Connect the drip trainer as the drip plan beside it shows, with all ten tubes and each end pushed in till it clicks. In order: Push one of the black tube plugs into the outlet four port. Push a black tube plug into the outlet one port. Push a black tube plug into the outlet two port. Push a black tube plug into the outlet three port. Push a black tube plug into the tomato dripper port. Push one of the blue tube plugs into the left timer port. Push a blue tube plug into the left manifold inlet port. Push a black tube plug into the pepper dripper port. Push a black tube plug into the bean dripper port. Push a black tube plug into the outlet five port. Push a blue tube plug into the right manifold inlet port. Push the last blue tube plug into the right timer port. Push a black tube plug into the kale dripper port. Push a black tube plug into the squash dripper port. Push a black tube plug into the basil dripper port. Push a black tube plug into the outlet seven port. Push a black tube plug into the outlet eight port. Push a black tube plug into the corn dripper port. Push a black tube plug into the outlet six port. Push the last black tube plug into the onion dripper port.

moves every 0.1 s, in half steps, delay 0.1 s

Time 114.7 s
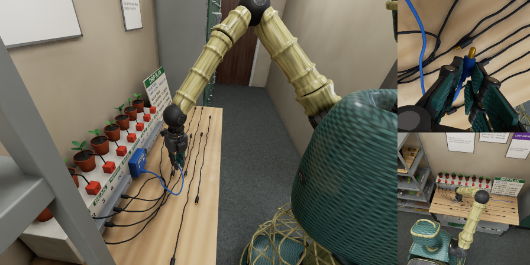C534 R480633390500600501577499564015e548496446

R441494444500438500500e456550499
R441494444500438500500
R438500447498438501500
R436508453498444501500
R438526469500460500500e452558484
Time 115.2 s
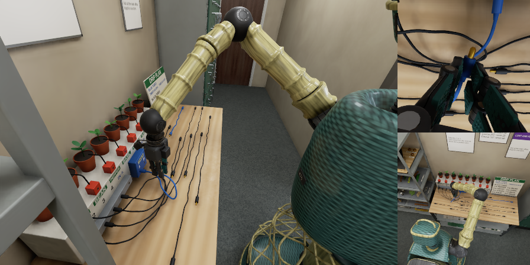C534 R463633375501600501528499596015e535510443

R442542484500478500500e457558488
R455542497500492503500
R471530502500498503500
R486514501
hold
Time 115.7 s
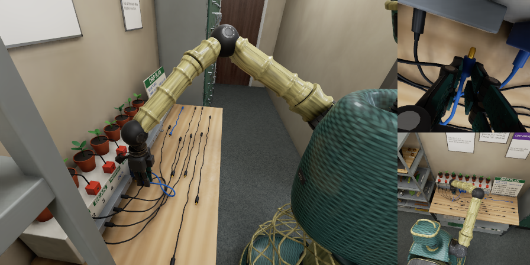C534 R451641373501600501513499599015e528521440

hold
hold
hold
hold
R494502495
R487502490
